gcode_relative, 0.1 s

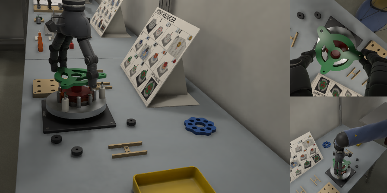R 485 -473 134, 0 0 -100, -22 98 0, 134, tips 0 -79 177, 15 79 178, -15 77 179. Base. Camera 141 -1259 450, 56 72 -41, 81 -58 8

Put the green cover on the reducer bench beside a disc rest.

G91 G1 X0.6 Y-5.2 Z2.2 A0.0 B0.0 C0.0 S119.7
